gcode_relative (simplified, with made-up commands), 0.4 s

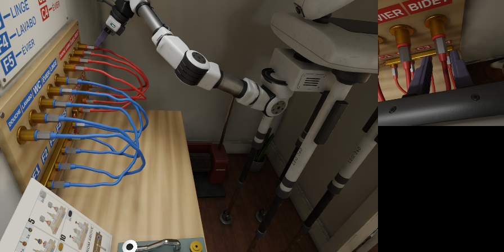R 906 -248 358, 62 -1 -78, -3 -100 -1, 29. Camera 737 754 709, -19 -78 -60, -98 15 12

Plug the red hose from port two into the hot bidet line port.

G91 G1 X-95.6 Y25.3 Z20.5 A-0.1 B0.0 C-3.2 S69.3
